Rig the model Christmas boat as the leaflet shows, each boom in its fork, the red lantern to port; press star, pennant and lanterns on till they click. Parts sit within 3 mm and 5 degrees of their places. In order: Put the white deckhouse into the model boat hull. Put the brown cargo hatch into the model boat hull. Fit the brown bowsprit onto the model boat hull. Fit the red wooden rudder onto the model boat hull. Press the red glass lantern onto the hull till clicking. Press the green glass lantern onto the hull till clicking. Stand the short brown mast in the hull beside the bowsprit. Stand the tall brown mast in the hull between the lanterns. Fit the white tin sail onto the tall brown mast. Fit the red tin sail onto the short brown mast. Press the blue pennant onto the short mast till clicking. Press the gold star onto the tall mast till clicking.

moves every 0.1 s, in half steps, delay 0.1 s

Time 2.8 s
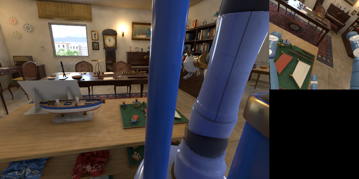C517 R573517446474525593596504526142t500418647i571541647m429541647e557471320

hold
R500494500
R500482500e500482500
R500466500e500464500
R500454500e500456500
R500448500e500458497
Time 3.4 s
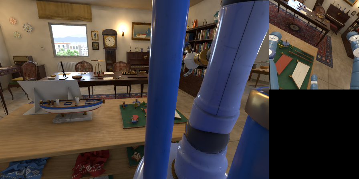C517 R573511446474525593596503526142t500418647i571541647m429541647e557468320

R502450499e499458498
R502456499e500458500
R500462500e501458502
R498472501e502458506
hold
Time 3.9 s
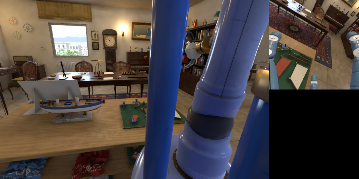C517 R573499446474525593596503526142t500418647i571541647m429541647e556456319

R501498502
hold
hold
hold
hold
R493504501499496496500
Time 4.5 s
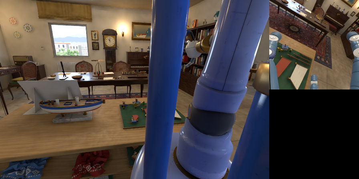C517 R573499447474525593596504526142t500418647i571541647m429541647e557453320

R478516502495488488500
R458534506492478478500
R437550505489466468500
R419566502486454457500
R410582494484442446500
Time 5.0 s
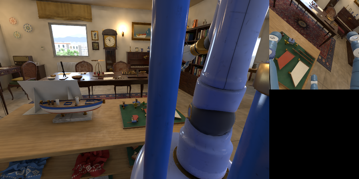C517 R559510447460540582585483550142t500418647i571541647m429541647e558452326

R405598482485432437500
R406608471487422433500
R412614459487412430500
R427614451487402428500
R444610445489396426500e485508570
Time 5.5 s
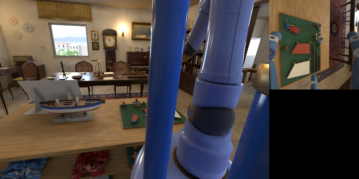C517 R537537438450574545518458589142t500418647i571541647m429541647e559453337

R464602447490394428500
R479592455493392431500
R493578469495392434500
R502562483496396439500
R505548496496402441500
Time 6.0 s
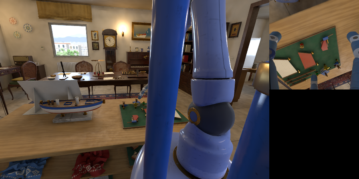C517 R531565425490599503411490545142t500418647i571541647m429541647e550457357

R502534509498412447500e449520536
R498524517499422454500
R495516519500434462500
R494510521500448469500
R494504518501462479500
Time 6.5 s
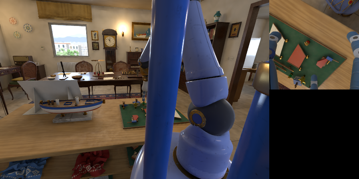C517 R532571429525597507405526482142t500418647i571541647m429541647e541461364

R495502509501478486500
R498500504
hold
R502500499500500500500
hold
Rt500502500i499499500m501499500
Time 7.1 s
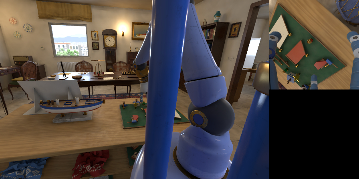C517 R531572431532594512411534469142t500418647i571541647m429541647e537462366

Rt500507500i494496500m506497500
Rt500512500i490494500m510494500
Rt500511500i490495500m510495500
Rt500509500i491495500m509495500
Rt500506500i491495500m509495500
Rt500505500i491495500m509494500
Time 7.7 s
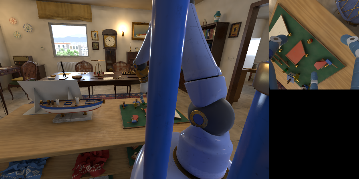C517 R531572431532594512411534469120t500432647i559534647m441534647e537462366

Rt500505500i491495500m509495500
Rt500506500i491494500m509495500
Rt500507500i490494500m509495500
Rt500508500i490494500m509494500
Rt500508500i490494500m510494500
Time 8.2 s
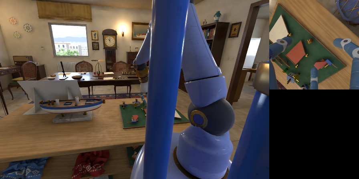C517 R531572431532594512411534469090t500442647i544525647m456526647e537462366

Rt500508500i496498500m504498500
Rt500508500i495498500m505498500
Rt500510500m503498500
Rt500501499i496498499m504497499
Rt500507498i489493497m511493497
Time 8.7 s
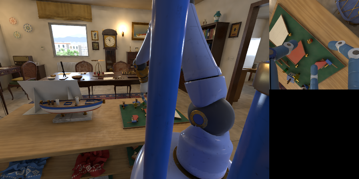C517 R531572431532594512411534469068t500456647i535521647m464521647e537462366

Rt500504500i500499500m501500500
Rt500507500i495497499m506497499
Rt500501501i505503501m495503501
hold
hold
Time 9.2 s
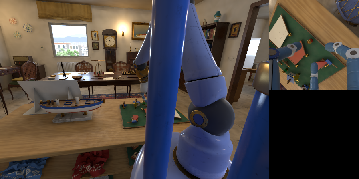C517 R531572431532594512411534469058t500461647i531518646m469518646e537462366

hold
hold
B500499501
B499496504
B499493508
B498489512
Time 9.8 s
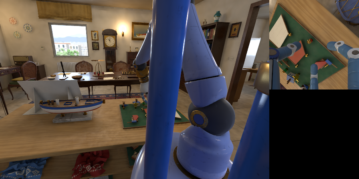C517 R531572431532594512412534468063t500460647i534520646m465520646e538462365

B498486516
B497483519
B497480523
B496477526
B496473529
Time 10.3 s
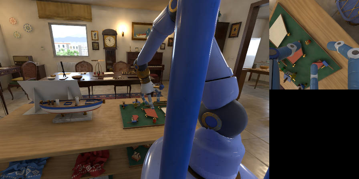C517 R532572426531594514414534462063t500460647i534520646m465520646e544462361

B496470533
B495467537
B495465539
R500498500 B495462542
B495459545
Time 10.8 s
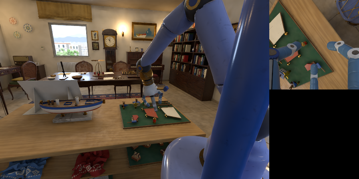C517 R534572418529594518420534451063t500460647i534520646m465520646e556462355

B494457548
B494455551
B494453553
B494450555
B493448557
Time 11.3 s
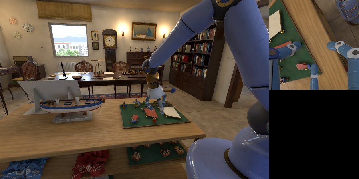C517 R539571408525594523431534437063t500460647i534520646m465520646e573462350

B493447559
B493445561
B493444562
B493443563
B493442565
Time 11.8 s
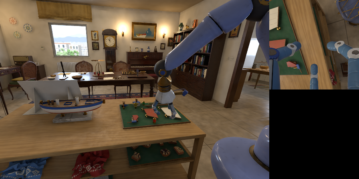C517 R549571397519594528447534423063t500460647i534520646m465520646e595462348

B493440566
B493439567
R501500502 B493439567
B493439568
B493439568
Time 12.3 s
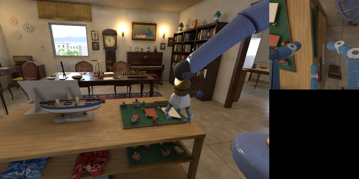C517 R560571388512594532466534413063t500460647i534520646m465520646e613462350

B493439568
B493439568
B493440567
B493440566
B493441565
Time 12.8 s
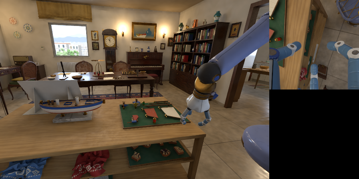C517 R575572381503594534491534407063t500460647i534520646m465520646e639462361

B493442564
B493443563
B494444562
B494446560
B493448558
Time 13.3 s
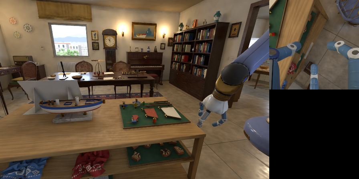C517 R590571379495594534514534407063t500460647i534520646m465520646e657462374

B493449556
B494451554
B494454552
B494456549
B495458547
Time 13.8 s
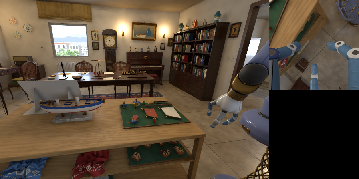C517 R601572380489594532531534411063t500460647i534520646m465520646e667462386

B495461544
B495464540
B495466537
B495469535
B496472531
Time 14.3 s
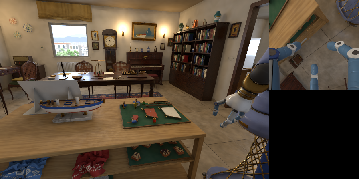C517 R611572382483594530545534417063t500460647i534520646m465520646e675462399

B496475527
B497478524
B497481521
B497485517
B498488514
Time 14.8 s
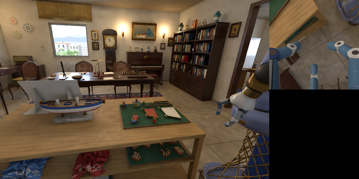C517 R617572385480594528553534423063t500460647i534520646m465520646e679462408

B499491510
B499495506
hold
B500499501
B499497502
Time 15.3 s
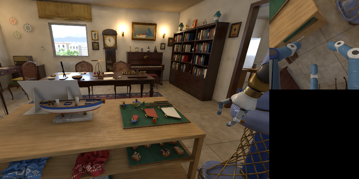C517 R619572385480594528555534424063t500460647i534520646m465520646e680462410

B498495503
B497493505
B496492506
B494490508
B494488509
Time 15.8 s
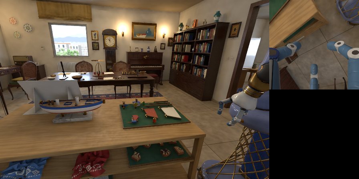C517 R620572387479594527556534425063t500460647i534520646m465520646e682462413

B493485511
B492483512
B491482513
B491480515
B490478516
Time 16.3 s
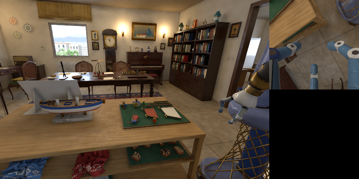C517 R626572392478594526560534428063t500460647i534520646m465520646e685462421

B489476517
B488474519
B487473520
B486471521
B485469523
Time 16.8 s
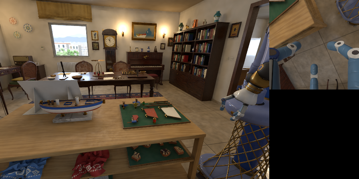C517 R633572400476594525565534432063t500460647i534520646m465520646e691462434

B485467524
B484466525
B484465526
B483463527
B482461528
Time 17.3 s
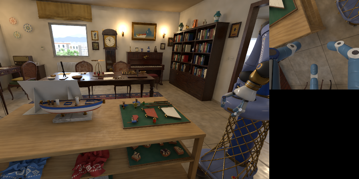C517 R642572411474594522571534438063t500460647i534520646m465520646e696462451

B482460529
B481459530
B481458531
B480457532
B479455533
